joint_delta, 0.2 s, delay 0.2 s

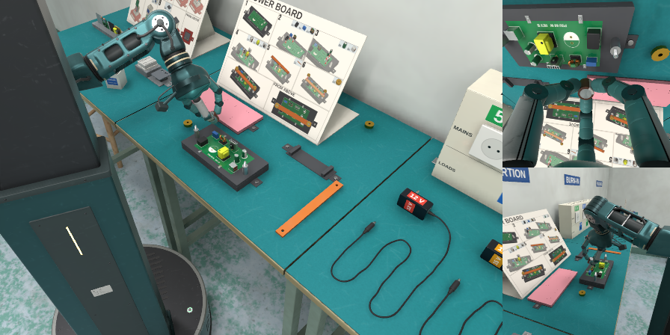R joints 81 0 108 -43 -97 -75, 55 -371 103, -1 -38 -92, 99 -12 4, 17, tips 0 -17 152, 14 8 152, -14 8 153. Torso joints 828. Base. Camera -781 -198 754, 67 -22 -71, -33 -94 -2

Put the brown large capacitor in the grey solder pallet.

R580478518561697079485t500508496i489494494m511493494 B500500500
